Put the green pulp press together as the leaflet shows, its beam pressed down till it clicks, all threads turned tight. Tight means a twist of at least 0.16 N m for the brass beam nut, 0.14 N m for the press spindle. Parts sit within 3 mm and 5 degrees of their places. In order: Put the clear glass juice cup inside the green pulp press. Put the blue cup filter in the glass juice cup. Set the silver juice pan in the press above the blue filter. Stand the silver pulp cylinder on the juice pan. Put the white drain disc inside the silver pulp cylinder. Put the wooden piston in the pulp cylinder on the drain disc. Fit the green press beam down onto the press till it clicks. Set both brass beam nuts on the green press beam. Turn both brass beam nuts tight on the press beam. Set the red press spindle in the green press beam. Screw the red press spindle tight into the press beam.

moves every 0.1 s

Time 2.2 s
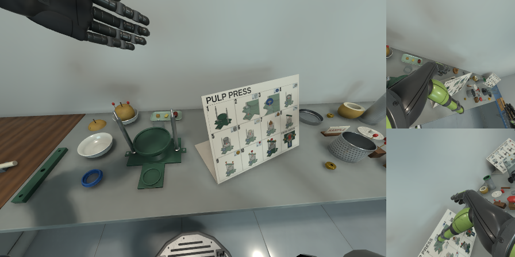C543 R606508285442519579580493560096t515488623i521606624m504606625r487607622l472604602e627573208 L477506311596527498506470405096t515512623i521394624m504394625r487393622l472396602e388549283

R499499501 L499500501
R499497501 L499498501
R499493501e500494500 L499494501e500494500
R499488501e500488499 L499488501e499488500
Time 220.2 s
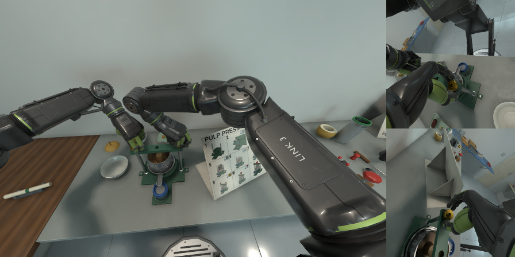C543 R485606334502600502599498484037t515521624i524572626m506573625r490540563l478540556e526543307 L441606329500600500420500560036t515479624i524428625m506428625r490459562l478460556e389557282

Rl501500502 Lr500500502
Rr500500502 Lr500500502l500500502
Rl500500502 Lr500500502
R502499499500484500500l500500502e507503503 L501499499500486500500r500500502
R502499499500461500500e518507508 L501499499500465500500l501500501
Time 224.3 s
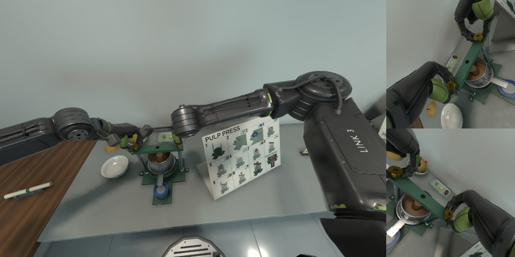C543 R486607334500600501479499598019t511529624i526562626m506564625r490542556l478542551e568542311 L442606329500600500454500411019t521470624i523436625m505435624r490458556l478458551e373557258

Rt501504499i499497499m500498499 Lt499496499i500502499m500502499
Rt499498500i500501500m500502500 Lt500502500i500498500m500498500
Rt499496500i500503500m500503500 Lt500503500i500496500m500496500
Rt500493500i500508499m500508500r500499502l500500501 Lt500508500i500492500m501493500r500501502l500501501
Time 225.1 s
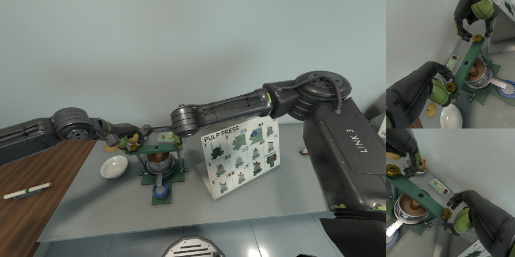C543 R486607334500600501480499598043t514518624i524577625m506575625r490540561l478540554e567542311 L442606329500600500454500411042t517482624i523426625m506424625r490459561l478460555e372557258

Rr500500504 L501499499t498500500r500500502l500500503
Ri500499500r500500502l500500502 Li501499500r500500502l500500502
Rr500500502 Lr500500502
Lr500500502
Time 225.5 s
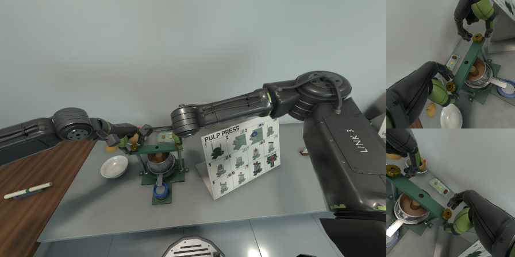C543 R486607334500600501480499598042t514518624i524576625m506575625r490540565l478540558e567542311 L442606329500600500454500411042t515482624i524425625m506424625r490459564l478461558e372557258

Rl500500501 Lr500500502l501500501
hold
R500499499500495500500t501501500l501499501 L500499499500496500500t500498500e500495500
R498499498500484500500t501512499i499494500m500494499r500500499l501500500 L499499501500485500500t501487498i499505499m500505499r500500499l500500499e502495504
R497500498500475500500t501502500i500499500m500499500r500500501l500500501 L499498501500476500500t500498500i499501500m500501500r500501500l500500501
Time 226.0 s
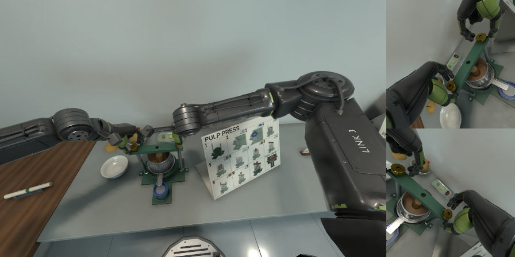C543 R486607334501600501473499596041t515519624i524575625m506575625r490540566l479539559e569542311 L442606329500600500459500409041t515481624i524425625m506424625r490459566l479461559e373555258

R499500499500471500500t501515497i499492499m500492498r500500499l500500499e518504497 L500499500500472500500t501486497i499508499m500507499r500500498l500500499
R500498500500475501500t500497501i501500500m500500501r500500501l500500501 L500498500501476500500t499499501i500503501m500503501r500500501l500500501
R501498500500487501500m500501501 L500499500501487501500t499503501m500503501
Rt499494501 Lt500505501i501502501m500503501
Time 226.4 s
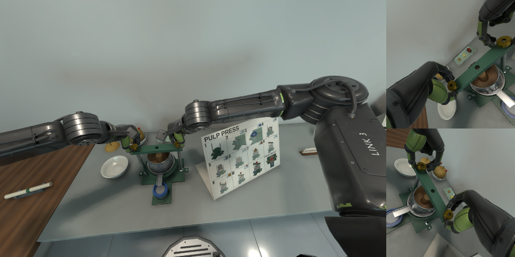C543 R485607334501600501440500580033t516524624i524571625m506571625r490540566l479539559e575544310 L441606330500600501494501400030t515475624i523430625m506430625r490460566l479461560e374555262

Li500504500m500504500
Rt499499500 Li500505500m500505500
Li500505500m500505500
R502499498 Li500505500m500505500
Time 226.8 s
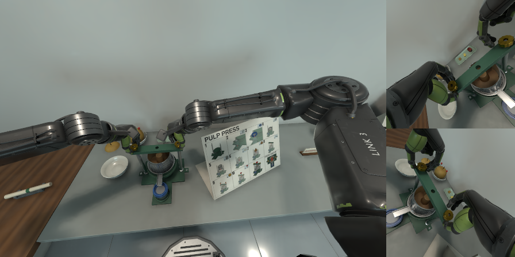C543 R485607334501600501440500580037t515521624i524572625m506572625r490540566l479539560e576544310 L441606330500600501495501400029t515478624i524435626m506435625r490460566l478461560e375555262

Lt500497500i500502500m500501500
L502499498t501484497i499507498m500506497r500500498l500500498
Lt503471491i498513495m500512494r500500497l501500497
Lt504464485i497519492m499517491r500500497
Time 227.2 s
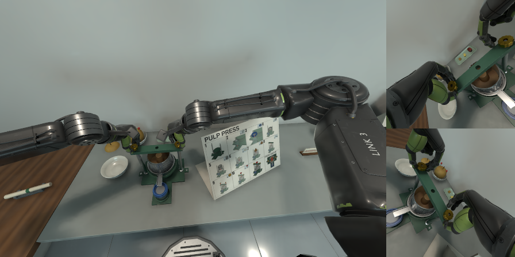C543 R485607334501600501440500580036t515521624i524572625m506572625r490540566l479539560e576544310 L441606330500600501495501400022t515474624i524437626m506437625r490460565l479461558e374555262

Lt503466486r500500497l501499497
R501499499500502500500 L502498499500502500500t503466486i497521492m499518492r500500497
R501499499500507500500 L501498499500507500500r500500497l500500498
R501499499500511500500 L502498499500512500500r500500497l500500498
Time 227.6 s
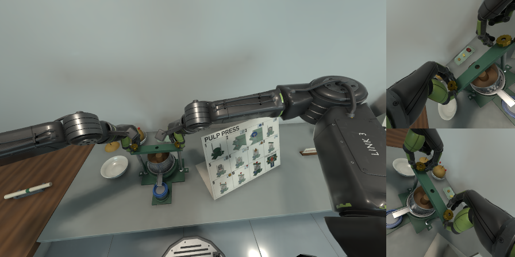C543 R485607334501600500444500583036t515521624i524572625m506572625r490540566l479539560e575544310 L441606330500600501490501401020t516473624i525437625m505438625r490460561l479460555e374555261

R501499499501514500500 L503498498500516500500
R501499499501517500500 L505498498500517500500t501465485r500499497l500499498
R501498499500516500500 L505499497500517500500
R502498499500515500500e486496502 L505499497500516500500
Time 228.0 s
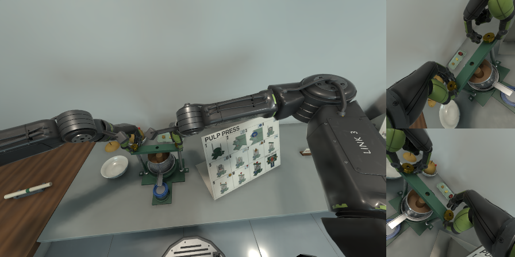C543 R485607334501600501464499593036t515521624i524572625m506572625r490540566l479539560e570543311 L442606329500600501467501406019t519473624i525439625m504438625r490459558l479459553e373556259

R502499498500513500500 L504499497500513499500t498466486i496518493r499499498l500499498
R501499498500510500500 L503498497500510499500
L503498497500506500500
R502499499 Lt496466486r500498499
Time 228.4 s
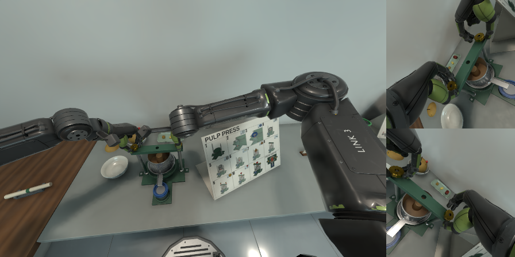C543 R485607334501600501478499598036t515521624i524572625m506572625r490540566l479539560e567542311 L442606329500600501454501411019t519473624i526439625m504438625r490458556l478458551e373556257

hold
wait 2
Lt497478493i497511496m501511495
Lt499496499i499502499m500502499
Lt500502500i500498500m500498500
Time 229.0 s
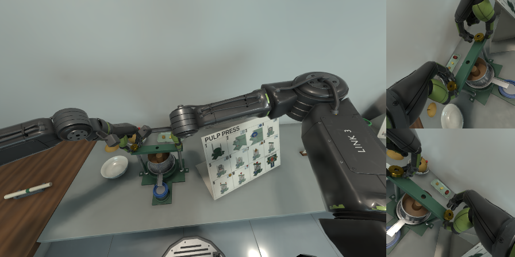C543 R485607334501600501478499598036t515521624i524572625m506572625r490540566l479539560e567542311 L442606329500600501454501411021t519474624i525438625m504437625r490457555l478458551e372556257

Lt500503500i501497500m500496500
L503499498t499507500i500490500m500493500r500501501l500501501
Lt498510500i499487500m501489500r500503503
Lt498506500i498491500m502490500r500501505l501502505
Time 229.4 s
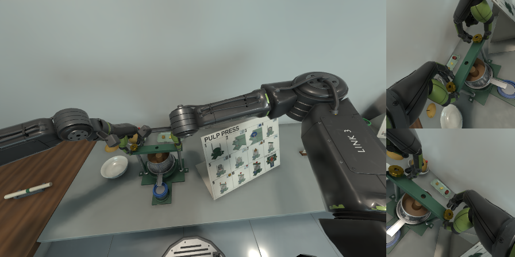C543 R485607334501600501478499598036t515521624i524572625m506572625r490540566l479539560e566542312 L442606329500600501453501412040t517482624i525427625m504427625r490459557l478459552e372556258

Lt498502500m502495500r500501504l501501504
Lr500501507
Lt499499500m501501500r500501505l501501503
Lr500500504
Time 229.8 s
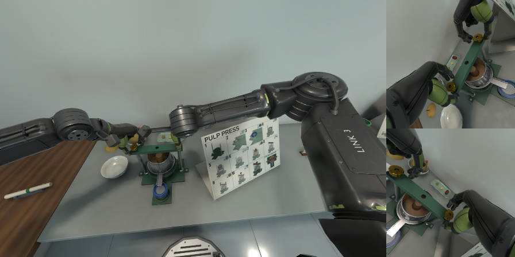C543 R485607334501600501478499598036t515521624i524572625m506572625r490540566l479539560e566542312 L442606329500600501453501411043t516482624i524425625m506424625r490460565l479461557e372556258

Lr500500502l500501503
hold
hold
R500490499t500497500i500503500m500503500 L500490499l500499501
R499481498 L499481500
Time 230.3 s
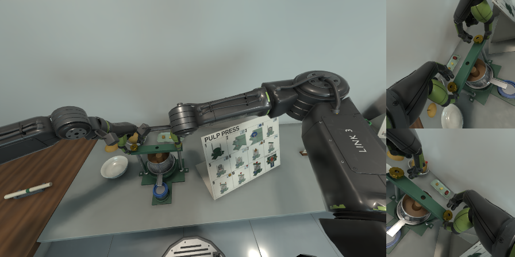C543 R485604334500600501478499598039t515520624i524574625m506574625r490540566l479539560e566542311 L442604329500600501454501411042t516482624i524425625m507425625r490460566l478461559e372556257

R500478498 L500478500
R501481499 L501481499
R501488500e499491497 L501488499
R501496499e498495498 L501496499
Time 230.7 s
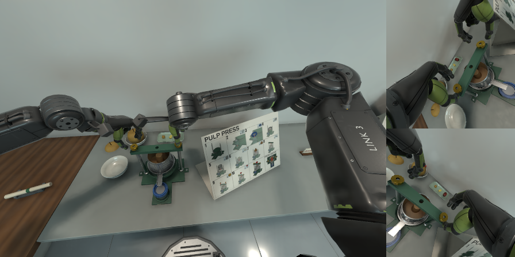C543 R484598334501600501478499598042t515518624i524575625m506575625r490540566l479539560e566537310 L441597329500600501454501411042t516482624i524425625m507425625r490460566l478461560e372553257

hold
hold
R501487499t500495500i500506500m500506500
R503474499t500488500i500513500m500513500
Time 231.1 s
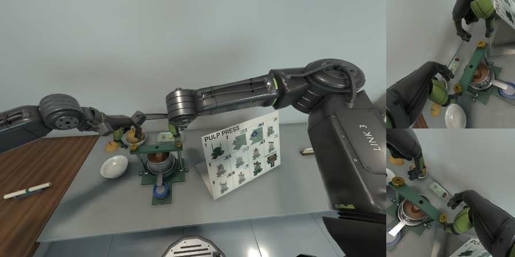C543 R484594334501600501478499598048t514516624i524578625m506579625r490540566l479539560e566536310 L442597329500600501454501411042t516482624i524425625m507425625r490460566l478461560e372553257

R510462499500501500500
R518458497500502500500
R531464496500503500500e527483487
R543476495500504500500e537490485
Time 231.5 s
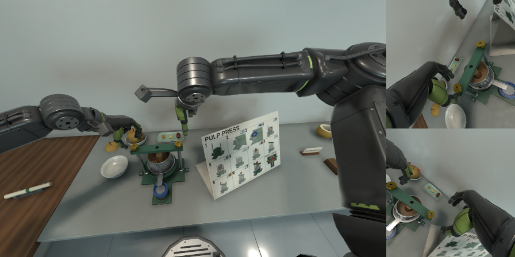C543 R494579333501600501482499598066t514507624i524588625m507588625r490540566l479539560e574529306 L442597329500600501453501411042t516482624i524425625m507425625r490460566l478461560e372554257

R551488495500505500500e544498483
R553498495500506500500
R552503495500506500500
R552506494500505499500
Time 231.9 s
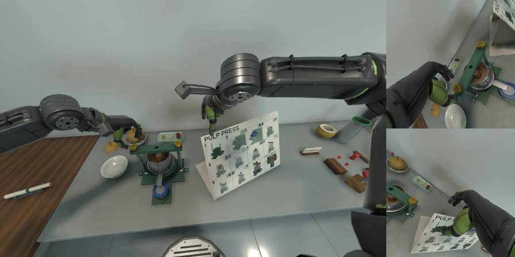C543 R516578331500600501490499600067t514506624i524588625m506588625r490540566l479539560e594530297 L441597329500600501453501411042t516482624i524425625m507425625r490460566l478461560e372553257

R552508494499505499500
R552509494499505500500e541515470
R552508495500505500500e538516467
R552507495500506499500e536519466
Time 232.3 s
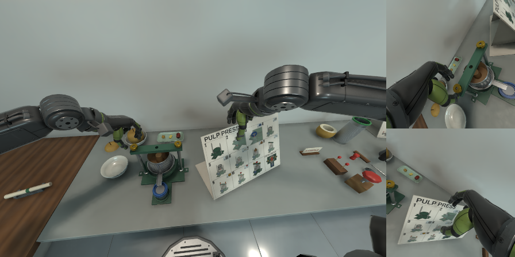C543 R539582329500600501498500600067t514506624i524588625m506588625r490540566l479539560e612537284 L441597329500600501453501411042t516482624i524425625m507425625r490460566l478461560e372553257

R552508494500506499500e533521463
R551508494500505500500e529522460
R551508495500505500500
R551508495500505499500
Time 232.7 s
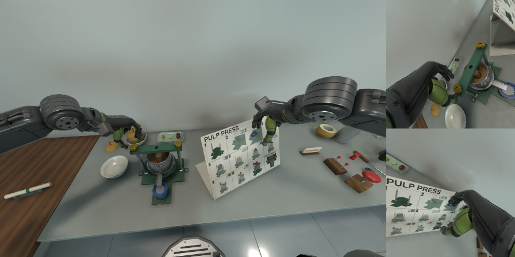C543 R562586327501600500506500600067t514506624i524588625m506588625r490540566l479539560e626548266 L441597330500600501453501411042t516482624i524425625m507425625r490460566l478461560e372553258

R551508495500506499500
R550507495500506500500
R551507495500505500500
R551508494500505499500
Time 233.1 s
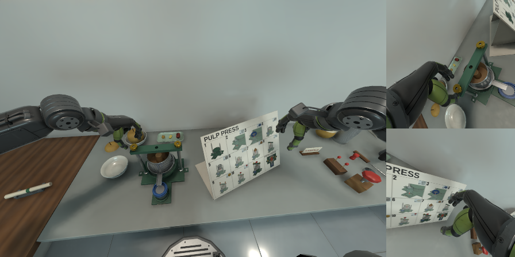C543 R585590325501600499514501599067t514506624i524588625m506588625r490540566l479539560e632558248 L441597330500600501453501411042t516482624i524425625m507425625r490460566l478461560e372554258

R551508494500506499500
R550507495500506500500e501519467
R550507495500505500500
R550507495500505500500
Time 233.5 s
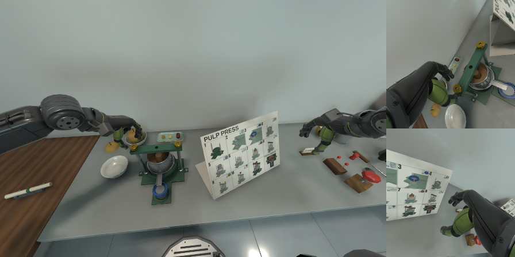C543 R607595322500600499522501597067t514506624i524588625m506588625r490540566l479539560e633566233 L441597330500600501453501411042t516482624i524425625m507425625r490460566l478461560e371554258

R551508494500506499500
R551508495501506499500
R550508495500506499500
R550507494500506500500e498506490
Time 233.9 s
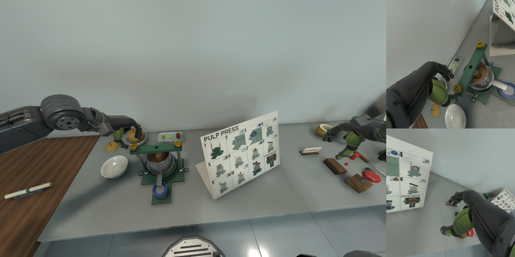C543 R630599320501600498531502595067t514506624i524588625m506588625r490540566l479539560e632569225 L441597330500600501453501411042t516482624i524425625m507425625r490460566l478461560e371554258

R550507494500505500500e498507493
R550507495500505499500e499504496
R550507495501505499500e500500500
R550508495500506499500e500500501
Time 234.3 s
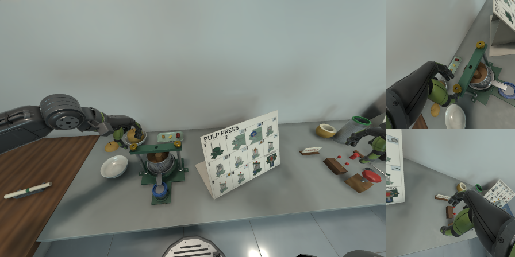C543 R653603318500600498538502592067t514506624i524588625m506588625r490540566l479539560e631570223 L441597330500600501453501411042t516482624i524425625m507425625r490460566l478461560e371554258

R550507495500506499500e501497505
R550507495501505499500e502497509
R549509495501505500500e502497511
R548511495500506500500e502496515 L499499499
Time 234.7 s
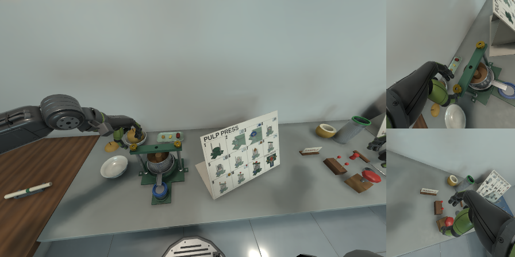C543 R675607316500600498545502589067t514506624i524588625m506588625r490540566l479539560e632569227 L441597330500600501454501411042t516482624i524425625m507425625r490460566l478461560e371553258

R547516495500506499500e503492518
R544521496500505499500e502492521
R536529496500503499500e501494521
R526534498501502499500e500493519
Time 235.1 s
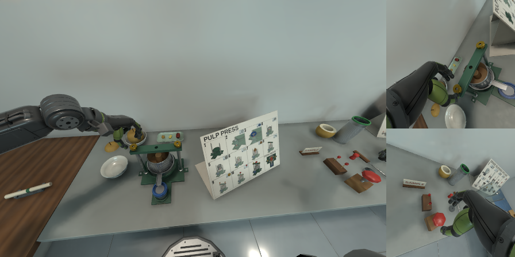C543 R693618314500600497551502586067t514506624i524588625m506588625r490540566l479539560e632566235 L441597330500600501453501411042t516482624i524425625m507425625r490460566l478461560e371554258

R514531498500502499500
R504523498
R499511499
R499503499
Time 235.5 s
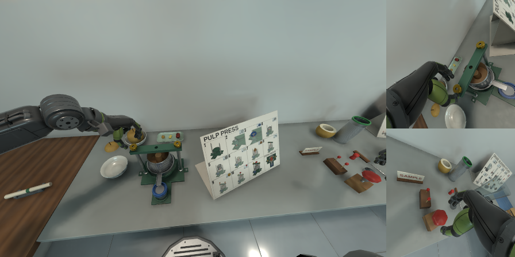C543 R695627313500600497552502586067t514506624i524588625m506588625r490540566l479539560e632564240 L441597330500600501453501411042t516482624i524425625m507425625r490460566l478461560e371554258

hold
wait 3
R498498499
R497497499
R497497499
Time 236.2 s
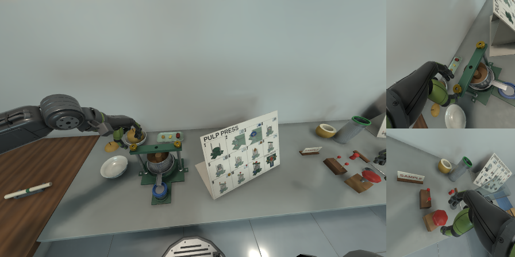C543 R695627313501600497552502586067t514506624i524588625m506588625r490540566l479539560e632564240 L441597330500600501454501411042t516482624i524425625m507425625r490460566l478461560e371553258

R497498499
hold
hold
R499507498
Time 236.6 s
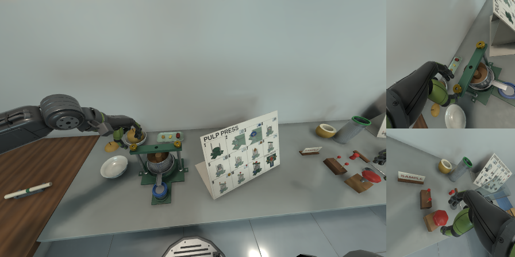C543 R695627313501600497552502586067t514506624i524588625m506588625r490540566l479539560e632565239 L441597330500600501454501411042t516482624i524425625m507425625r490460566l478461560e371553258

R499516498501500500500
R499520498e501495506
R499520498e500494510
R499518499
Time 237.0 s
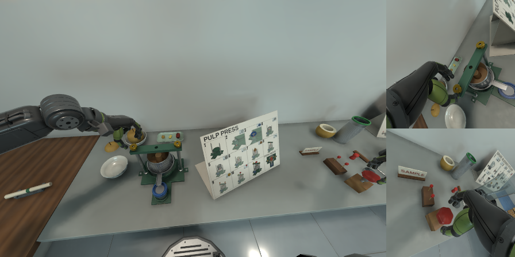C543 R695635313501600498551502586067t514506624i524588625m506588625r490540566l479539560e632563242 L441597330500600501454501411042t516482624i524425625m507425625r490460566l478461560e371553258

R499513499
R499506498
R499501499
hold
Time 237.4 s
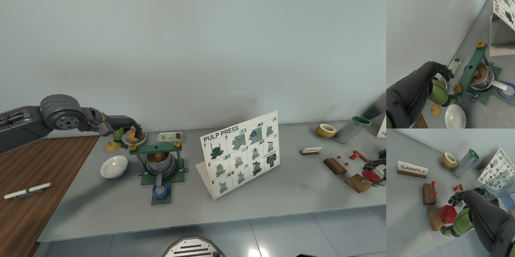C543 R695640313501600498551501586067t514506624i524588625m506588625r490540566l479539560e632563245 L441597330500600501453501411042t516482624i524425625m507425625r490460566l478461560e371554258

Rt501506500i500494500m500495500
hold
Ri500494500m500495500
Rt500504500i500495500m500495500
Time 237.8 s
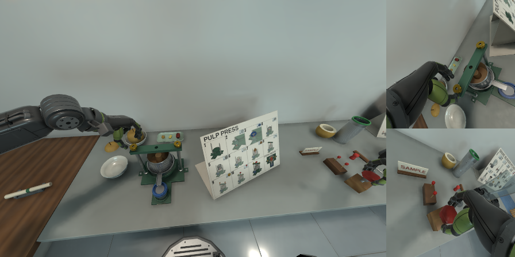C543 R695640313501600498551501586057t515511624i524583625m506584625r490540566l479539560e632563245 L441597330500600501454501411042t516482624i524425625m507425625r490460566l478461560e371554258

Rt500504500i500495500m500495500
Ri500495500m500495500
Rt500504500i500495500m500495500
Rt500499500i499500500m500495500
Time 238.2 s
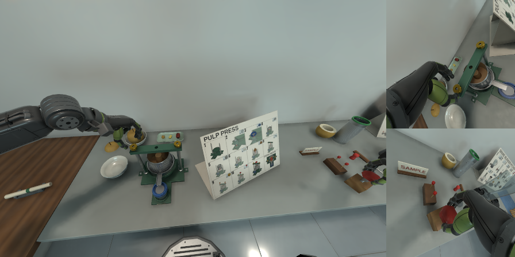C543 R695640313501600498551501586048t515514625i524577625m506577625r490540566l479539560e632563245 L441597330500600501454501411042t516482624i524425625m507425625r490460566l478461560e371554258

Ri499500500m500499500
Rt500507499i499497500m500498499r500500499l500500499
Rt501515498i500493499m500495498r500500497l500500497
Rt501519497i500491499m500492498l501500497
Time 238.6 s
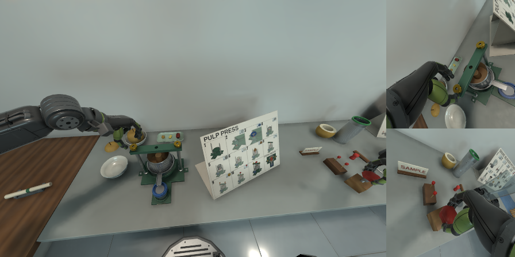C543 R695640313501600498551501586046t515515624i524576625m506576625r490540565l478539559e632563245 L441597330500600501453501411042t516482624i524425625m507425625r490460566l478461560e371554258

Rr500500497
Rt501518497i499490499m499491498r500500497l501501498
Rr500500497l500500498
Rr500500497l500500498
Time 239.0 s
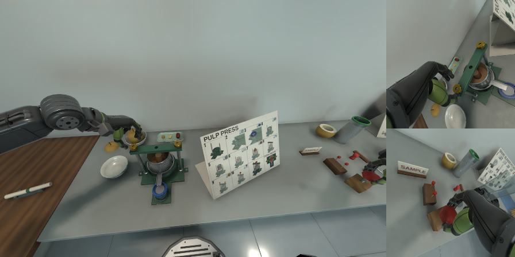C543 R695640313501600498551501586045t515516624i524575626m506576625r490540562l479540556e632563245 L441597330500600501453501411042t516482624i524425625m507425625r490460566l478461560e371554258

Ri499491498r500500497l500500498
R498496499 L498499498500501500500
R498488499r500501497l500501498 L496497496501504501500
R498478499 L492495493503508502500
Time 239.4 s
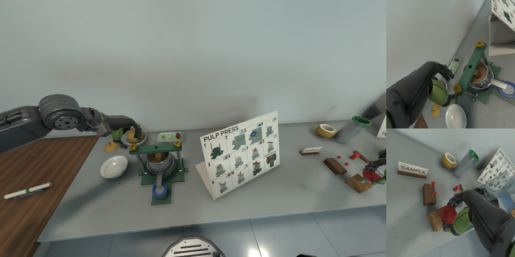C543 R694638313501600498551502586045t515516624i524575625m506576625r490540558l479540553e632563243 L440597329499600501451501413042t516482624i524425625m507425625r490460566l478461560e371554257

R497471499 L488494490504512504500
R493469499500499500500m500492498r499501499l500501499e501498485 L486493487505514505500
R479470501500496500500e501498478 L485492487506515505500
R465473503500494500500e500499472 L485492487506516505500
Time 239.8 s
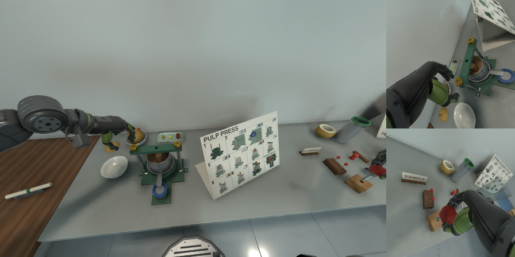C543 R692628313500600498550501586045t515516624i524575625m506576625r490541557l478541552e632563235 L436595326494599508437502423042t516482624i524425625m507425625r490460566l478461560e368555249

R456474504500493500500r500502499l500500499 L485493486506517505500
R452476504500491500500 L484492487506517505500
R451478505500490500500 L484493487506516505500
R451480506500491500500 L484493487505516505500
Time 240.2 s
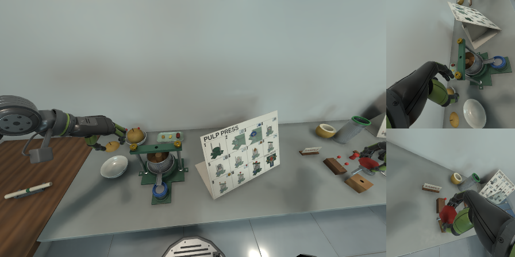C543 R671617316501600498538501592045t515516624i524575625m506576625r490543556l478542551e632562225 L428591320489597521417503444042t516482624i524425625m507425625r490460566l478461560e366556240

R450481506500491501500 L485493488505516505500
R450482505500490501500e498502491 L485494489505515505500
R450481505500490501500e499503494 L488495491504512504500
R451481505500491501500e500500499 L491496493503509502500
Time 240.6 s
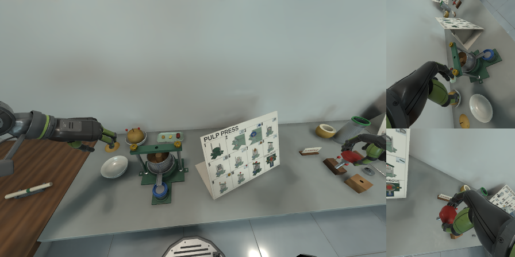C543 R650609319501600499525500597045t515516624i524575625m506576625r490543556l478542551e631563221 L423589316488595530407500463042t516482624i524425625m507425625r490460566l478461560e365557233

R451482505500490501500e500501501
R451481506500490501500 L498499499
R451481506500490500500
R451481505500490500500
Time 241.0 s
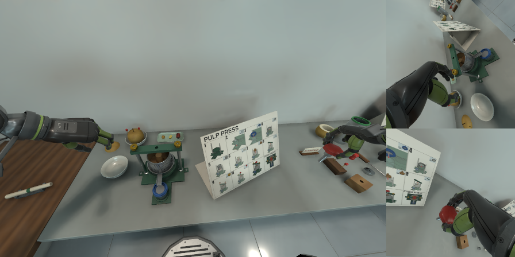C543 R628601322501600499511500599045t515516624i524575625m506576625r490543556l478542551e632563223 L422588315489594532406500467042t516482624i524425625m507425625r490460566l478461560e365557232

R451481505500490501500
R451481505500490501500
R451481505500490500500
R451481505500491500500
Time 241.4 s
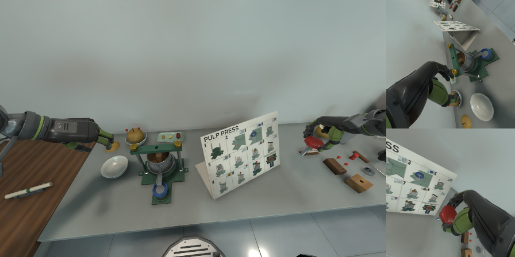C543 R610594324501600500498500600045t515516624i524575625m506576625r490543556l478542551e633561230 L422588315489594532406500467042t516482624i524425625m507425625r490460566l478461560e365557232

R451481505500491501500
R451481505500490501500t503518497i498491498
R451480505500490500500
R452481505500490500500
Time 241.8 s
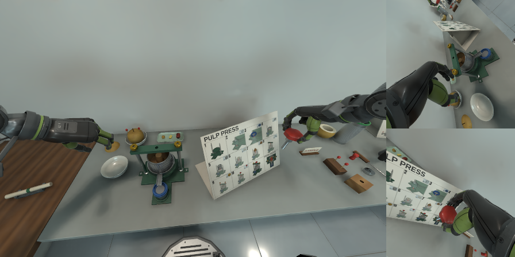C543 R588586327500600500483500599045t516516624i523575625m506576625r490543556l478542551e633558244 L422588315489594532406500467042t516482624i524425625m507425625r490460566l478461560e365557232

R452481505500490500500
R452481505500490501500
R451481505500490501500t500519497e486485541
R452481505500491500500
